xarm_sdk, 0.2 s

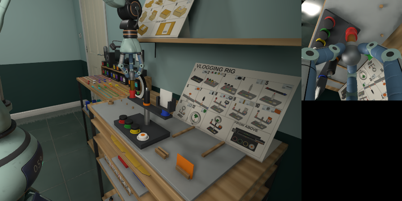R 426 188 1050, 0 0 -100, 94 34 0, 25, tips 0 -20 146, 17 10 146, -19 11 146. Base. Camera 281 -512 1195, 30 89 -35, 95 -32 1
arm.set_servo_cartesian([426.2, 188.5, 1050.4, 180.0, -0.1, 109.8])
arm.set_gripper_position(149)
arm.move_thumb(0.0, -20.2, 145.6)
arm.move_index(16.6, 10.0, 146.2)
arm.move_middle(-18.7, 11.4, 145.6)
base.move(0.0, 0.0, 0.0)

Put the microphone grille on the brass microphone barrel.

arm.set_servo_cartesian([426.1, 188.4, 1044.6, 180.0, -0.1, 109.8])
arm.set_gripper_position(58)
arm.move_thumb(0.0, 3.5, 132.4)
arm.move_index(-12.8, -9.4, 124.0)
arm.move_middle(11.3, -6.5, 125.4)
